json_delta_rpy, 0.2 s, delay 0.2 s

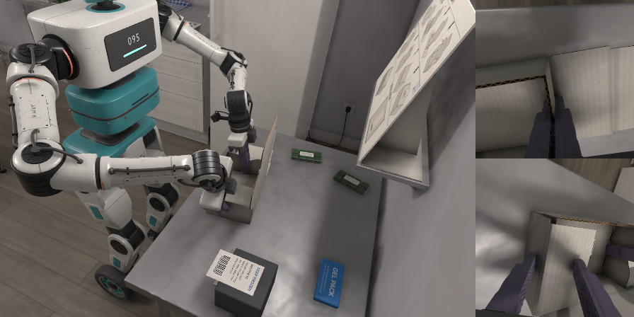R 513 -132 80, -3 52 -85, -16 84 52, 53. L 489 68 17, 18 2 -98, -13 99 0, 2. Base. Camera 770 -697 741, -29 71 -64, 91 42 5

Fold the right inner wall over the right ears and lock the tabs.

{"right": {"position": {"x": -1.1, "y": 2.4, "z": -13.9}, "rotation": {"roll": -12.5, "pitch": -2.2, "yaw": -0.3}, "grip": 0.37}, "left": {"grip": 0.00}}
